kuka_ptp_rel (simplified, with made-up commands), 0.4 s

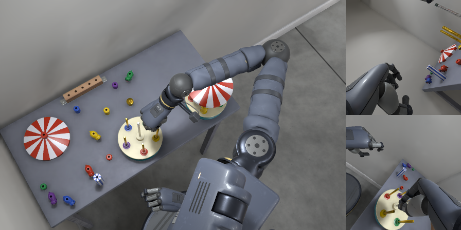R joints 86 70 -90 133 95 -52 -15, 372 -158 992, 0 0 -100, 27 96 0, 0, tips 13 42 125, 17 51 126, 6 44 67, -10 41 59, -21 41 54. L joints -21 -2 -75 112 -115 -105 57, 240 44 931, 51 61 -60, -63 -21 -75, 25, tips 16 -19 107, 17 -75 107, 6 -43 74, -10 -40 66, -21 -39 59. Torso joints 709. Base. Camera 104 154 2216, 19 -30 -94, -77 -63 4

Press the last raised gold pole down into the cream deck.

R: PTP_REL {A1 -1.02, A2 2.30, A3 -0.46, A4 0.40, A5 -1.26, A6 0.73, A7 -0.19}
R: SET_thumb({thumb_x -0.9, thumb_y -4.5, thumb_z 0.7})
R: SET_index({index_x -0.8, index_y 4.7, index_z 1.4})
R: SET_middle({middle_x 0.0, middle_y -0.6, middle_z 3.8})
R: SET_ring({ring_x 0.1, ring_y -0.6, ring_z 4.0})
R: SET_little({little_x -0.3, little_y -1.2, little_z 2.8})
L: GRIP(25.0)
